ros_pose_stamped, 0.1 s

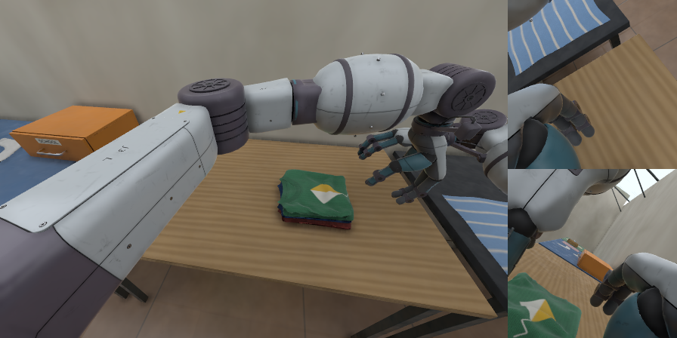R 768 -324 964, 2 51 -86, 4 86 51, 90, tips 21 3 153, 30 114 155, 6 113 155. L 628 -298 978, -2 49 -87, -5 87 49, 91, tips 21 -3 153, 30 -114 155, 6 -114 154. Base. Head 8 40. Camera 238 12 1338, 76 11 -64, 14 -99 0
right_pose: {position: {x: 0.7681, y: -0.3239, z: 0.9639}, orientation: {x: 0.024, y: 0.963, z: 0.267, w: 0.005}}
right_gripper: {position: 0.0897}
right_thumb: {thumb_x: 0.0210, thumb_y: 0.0034, thumb_z: 0.1533}
right_index: {index_x: 0.0298, index_y: 0.1135, index_z: 0.1548}
right_middle: {middle_x: 0.0056, middle_y: 0.1134, middle_z: 0.1546}
left_pose: {position: {x: 0.6281, y: -0.2982, z: 0.9784}, orientation: {x: 0.029, y: -0.967, z: -0.254, w: 0.004}}
left_gripper: {position: 0.0909}
left_thumb: {thumb_x: 0.0211, thumb_y: -0.0027, thumb_z: 0.1530}
left_index: {index_x: 0.0300, index_y: -0.1143, index_z: 0.1546}
left_middle: {middle_x: 0.0056, middle_y: -0.1138, middle_z: 0.1544}
base: {forward: 0.0000, left: 0.0000, turn_left: 0.000}
head: {pan: 0.139, tilt: 0.700}

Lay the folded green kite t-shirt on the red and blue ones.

right_pose: {position: {x: 0.7652, y: -0.3256, z: 0.9920}, orientation: {x: 0.065, y: 0.972, z: 0.227, w: 0.009}}
right_gripper: {position: 0.1082}
right_thumb: {thumb_x: 0.0210, thumb_y: -0.0077, thumb_z: 0.1533}
right_index: {index_x: 0.0298, index_y: 0.1217, index_z: 0.1548}
right_middle: {middle_x: 0.0057, middle_y: 0.1239, middle_z: 0.1546}
left_pose: {position: {x: 0.6205, y: -0.2695, z: 1.0077}, orientation: {x: 0.063, y: -0.977, z: -0.204, w: 0.012}}
left_gripper: {position: 0.1091}
left_thumb: {thumb_x: 0.0211, thumb_y: 0.0073, thumb_z: 0.1530}
left_index: {index_x: 0.0300, index_y: -0.1232, index_z: 0.1546}
left_middle: {middle_x: 0.0056, middle_y: -0.1243, middle_z: 0.1544}
base: {forward: -0.0001, left: 0.0001, turn_left: 0.000}
